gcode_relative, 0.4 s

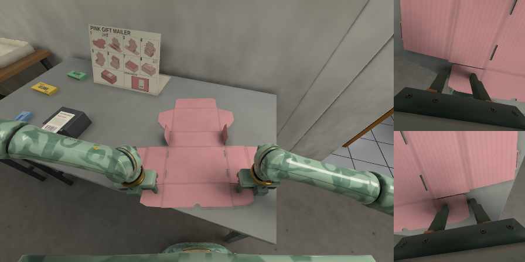R 324 -177 794, 0 6 -100, 1 -100 -6, 52. L 322 175 794, 1 -5 -100, 1 -100 5, 51. Base. Head 0 52. Camera 144 0 1357, 62 0 -79, 0 -100 0

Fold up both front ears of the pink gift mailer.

T1 G91 G1 X-0.3 Y5.4 Z-0.3 A0.0 B0.0 C0.0 S50.2
T2 G91 G1 X0.7 Y-5.1 Z0.6 A0.0 B0.0 C0.0 S49.9
